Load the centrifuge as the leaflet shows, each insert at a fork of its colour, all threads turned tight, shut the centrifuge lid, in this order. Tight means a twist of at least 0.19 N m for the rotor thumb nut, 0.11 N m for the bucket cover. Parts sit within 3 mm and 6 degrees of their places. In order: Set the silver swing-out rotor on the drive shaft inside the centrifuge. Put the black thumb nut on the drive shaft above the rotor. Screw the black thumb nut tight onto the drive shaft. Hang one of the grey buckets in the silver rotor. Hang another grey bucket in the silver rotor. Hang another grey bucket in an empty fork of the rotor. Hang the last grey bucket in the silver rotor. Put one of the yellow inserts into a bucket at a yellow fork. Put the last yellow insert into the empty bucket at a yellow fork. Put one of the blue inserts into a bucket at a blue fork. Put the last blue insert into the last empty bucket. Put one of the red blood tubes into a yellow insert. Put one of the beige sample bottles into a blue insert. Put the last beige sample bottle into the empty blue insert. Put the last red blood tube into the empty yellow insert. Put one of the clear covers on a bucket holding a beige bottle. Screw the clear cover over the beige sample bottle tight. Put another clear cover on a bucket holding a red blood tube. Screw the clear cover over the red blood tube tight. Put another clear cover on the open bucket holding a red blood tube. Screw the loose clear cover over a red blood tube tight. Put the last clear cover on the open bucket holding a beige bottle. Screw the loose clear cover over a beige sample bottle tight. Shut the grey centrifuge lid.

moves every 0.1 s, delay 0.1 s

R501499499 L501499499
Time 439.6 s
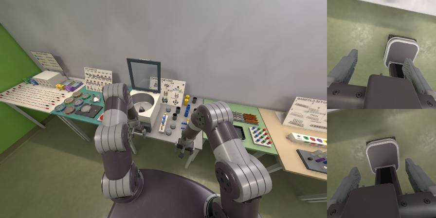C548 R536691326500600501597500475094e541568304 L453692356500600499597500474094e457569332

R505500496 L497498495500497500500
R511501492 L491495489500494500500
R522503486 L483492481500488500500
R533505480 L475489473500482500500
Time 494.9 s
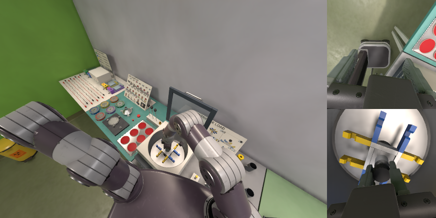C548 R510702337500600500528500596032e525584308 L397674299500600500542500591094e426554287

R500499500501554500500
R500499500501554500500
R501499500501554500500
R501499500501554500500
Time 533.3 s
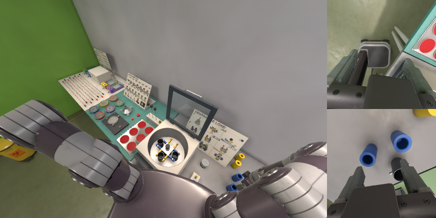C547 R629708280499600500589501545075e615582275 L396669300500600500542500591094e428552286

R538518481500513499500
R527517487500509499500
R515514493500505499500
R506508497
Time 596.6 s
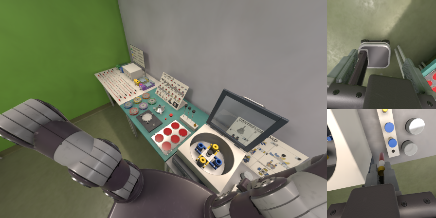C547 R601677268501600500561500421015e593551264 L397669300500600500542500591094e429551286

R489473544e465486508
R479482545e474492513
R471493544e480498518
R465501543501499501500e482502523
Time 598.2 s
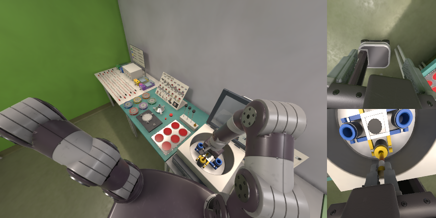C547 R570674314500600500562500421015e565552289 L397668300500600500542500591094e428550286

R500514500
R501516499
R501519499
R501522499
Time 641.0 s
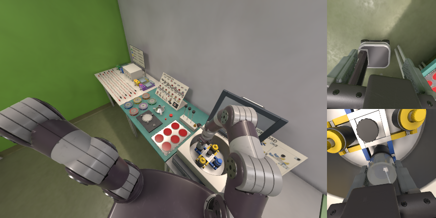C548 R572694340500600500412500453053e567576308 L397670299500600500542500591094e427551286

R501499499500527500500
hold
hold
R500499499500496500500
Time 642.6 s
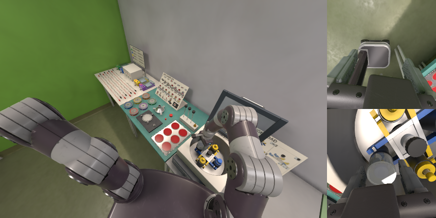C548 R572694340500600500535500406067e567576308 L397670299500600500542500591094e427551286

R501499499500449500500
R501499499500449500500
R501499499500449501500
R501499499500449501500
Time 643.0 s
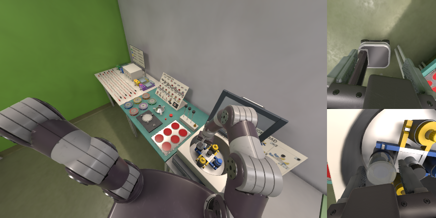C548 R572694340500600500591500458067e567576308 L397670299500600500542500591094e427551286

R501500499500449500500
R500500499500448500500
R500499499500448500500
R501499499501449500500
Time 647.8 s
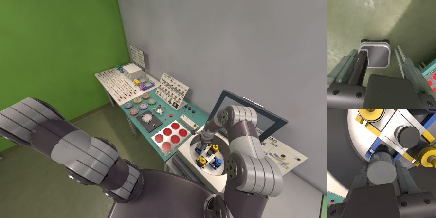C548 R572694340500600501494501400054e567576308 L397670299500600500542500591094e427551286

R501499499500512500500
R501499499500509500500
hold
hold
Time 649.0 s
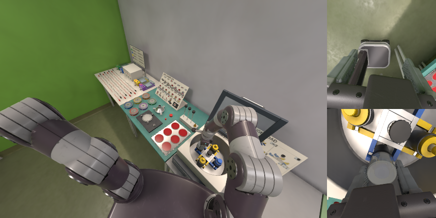C548 R572694340500600501471501404068e567576308 L397670299500600500542500591094e427551286

R500500499
hold
hold
hold
R501499499500478500500
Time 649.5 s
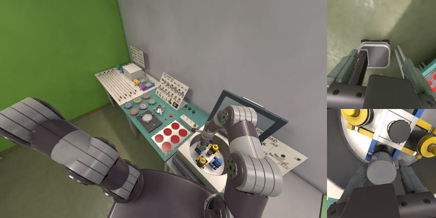C548 R572694340500600500471501404068e567576308 L397670299500600500542500591094e427551286

R501499499500455500500
R501499499500447501500
R501499499500446501500
R501500499500445500500
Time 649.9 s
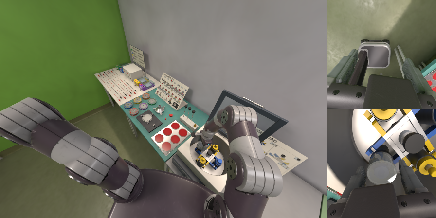C548 R572694340500600500524500403068e567576308 L397670299500600500542500591094e427551286

R500500499500445500500
R500499499500445500500
R501499499500446500500
R501500499500446500500
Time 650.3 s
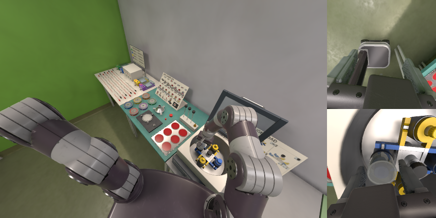C548 R572694340500600500588500452068e567576308 L397670299500600500542500591094e427551286

R501500499500445501500
R501499499500445501500
R501499499500446500500
R500499499501448500500
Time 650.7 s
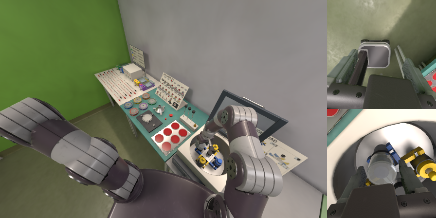C548 R572694340500600500594500533068e567576308 L397670299500600500542500591094e427551286

R500499499501453500482
R501499499500471500500
R501500499500489500500
hold
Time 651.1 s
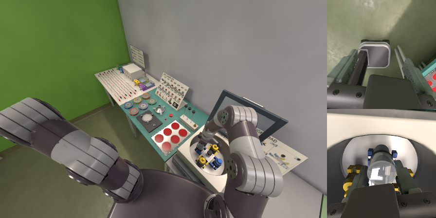C548 R572694340500600500555500583054e567576308 L397670299500600500542500591094e427551286

R501500499500501500500
R501500499500501500495
hold
hold
R501500499500521500500
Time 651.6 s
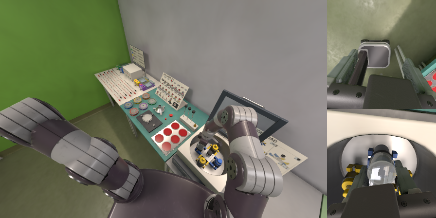C548 R572694340500600501554500584054e567576308 L397670299500600500542500591094e427551286

R501500499500542500500
R501500499500549500500
R501499499500550500500
R501499499500551500500
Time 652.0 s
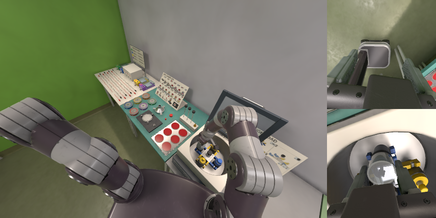C548 R572694340500600501588500548054e567576308 L397670299500600500542500591094e427551286

R501499499500551500500
R500499499500551500500
R500499498500551500500
R500499498500551500500
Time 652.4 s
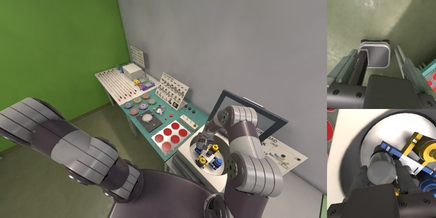C548 R572694340500600501596500473054e567576308 L397670299500600500542500591094e427551286

R500499499500551500500
R501499499500552500506
R501499499500552500504
R501500499500548500500
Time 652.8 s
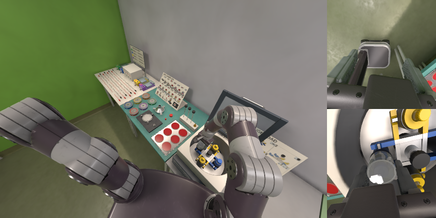C548 R572694340500600500551500414054e567576308 L397670299500600500542500591094e427551286

R501500498500542500500
R501500498500525500500
R501500498500510500500
hold
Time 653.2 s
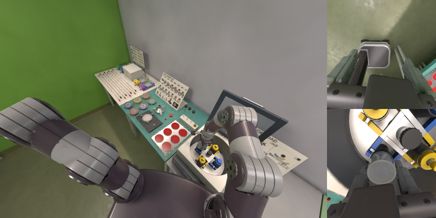C548 R572694340500600501498501400055e567576308 L397670299500600500542500591094e427551286

hold
hold
hold
R501499498500502500514
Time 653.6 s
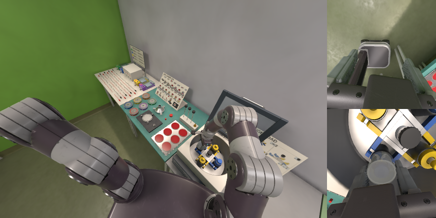C548 R572694340500600501496501400054e567576308 L397670299500600500542500591094e427551286

hold
hold
hold
hold
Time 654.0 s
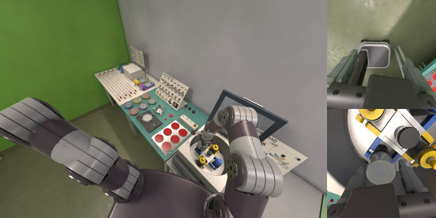C548 R572694340500600501495501400068e567576308 L397670299500600500542500591094e427551286

hold
R500492499
R500484499499500500500
R501480497499499500500
R503481493500497500500
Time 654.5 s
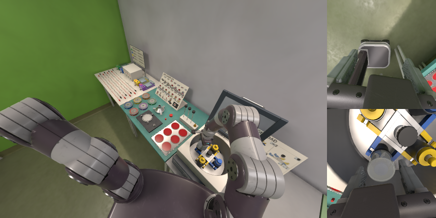C548 R572691340500600500495500400068e566573306 L397670299500600500542500591094e427551286

R509485483500491500500
R514490470499484500510
R519494459500479501500
R522497453500475501500
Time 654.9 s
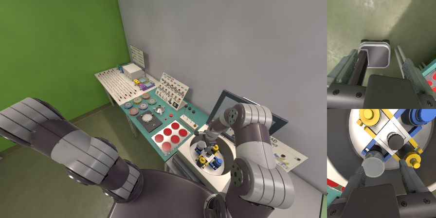C548 R575685333500600500509500400078e568567300 L397670299500600500542500591094e427551286

R523498450499474500500
R522497450499474500500
R522496450500474500500
R523496450500474500500
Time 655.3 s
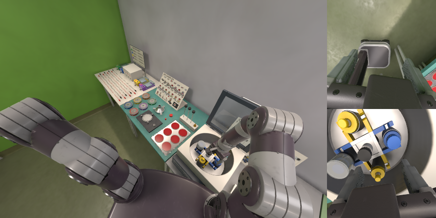C547 R585683313500600500545500411078e576561291 L396670300500600500542500591094e427551287

R523497450499473499500
R522498450499474499500
R520500449499474500500
R520502450499474500500e520499469
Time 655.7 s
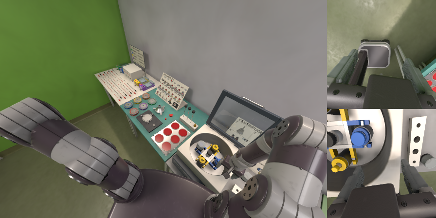C547 R595682291500600501576500435078e584558278 L397670300500600500542500591094e427551287

R518507450500475500500e522504469
R516512451500475500500e524510469
R514519454500476501500 Le497498502
R513526458500477500500
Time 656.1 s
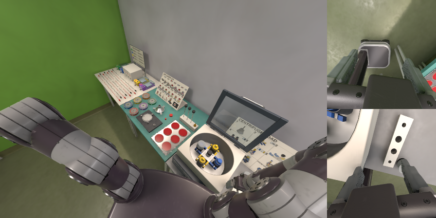C547 R602685269500600501595500469078e597559266 L397669300500600500542500591094e427551287

R512531461500478499500
R510535463499479499500
R509537464499480499500
R509537464499480499500
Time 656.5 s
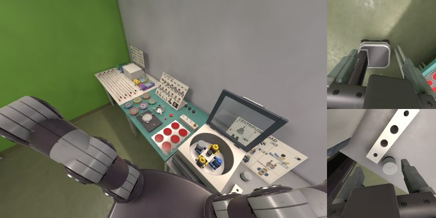C547 R607699252499600501600501502078e601573251 L397669300500600500542500591094e426550287

R508536468499482499500
R507534473499485499500
R505528482499490499500
R503520492499495499500
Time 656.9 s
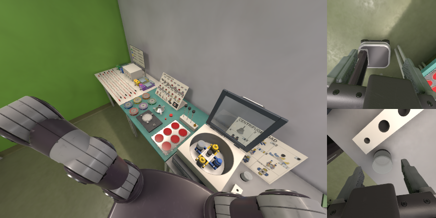C547 R609715238499600501596500529078e603589239 L396669300500600500542500591094e426550287

R502510497
hold
hold
hold
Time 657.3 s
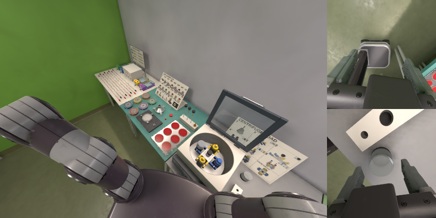C547 R610721235500600501594500533078e602595237 L396669300500600500542500591094e426550287

hold
hold
R500500501
hold
R500500501
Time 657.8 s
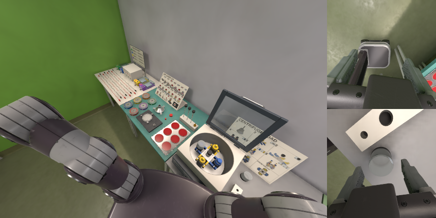C547 R610721236500600500594500533078e602595237 L396669300500600500542500591094e426550287

hold
hold
R500504499
R500509499
R499514499
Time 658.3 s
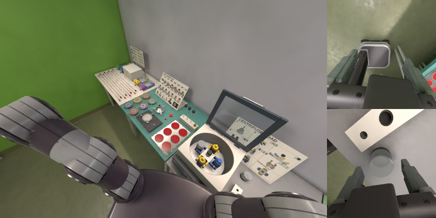C547 R610722235500600500594500533078e602596237 L396669300500600500542500591094e426550287

R500515498
R500513499
R500509500
R500504500
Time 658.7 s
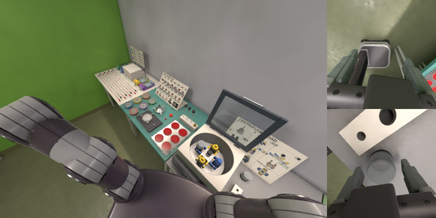C547 R610729235500600500594500533078e602602237 L396669300500600500542500591094e426550287

hold
hold
R500500500499500500472
hold
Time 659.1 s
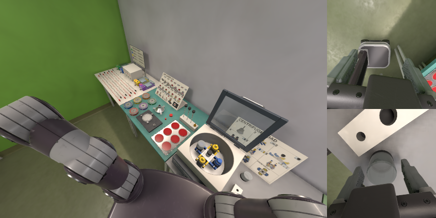C547 R610729235500600500594500533078e602603237 L396669300500600500542500591094e426550287

hold
hold
hold
hold
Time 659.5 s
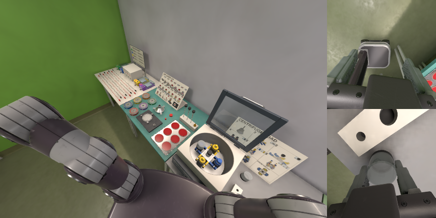C547 R610729235500600499594500533054e601603237 L396669300500600500542500591094e426550287

hold
R500499500500500500495
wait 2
R500500501
R500496501
R500488500
R499478503501496500500
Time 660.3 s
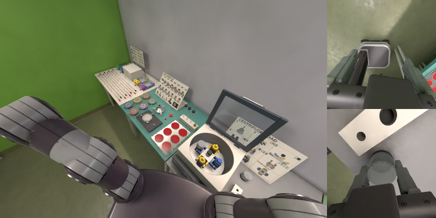C547 R610728235500600499594500533054e601602237 L396669300500600500542500591094e426550287

R497467509501490500500
R495460516500483500500
R491458523500476501500
R488458528500471501500
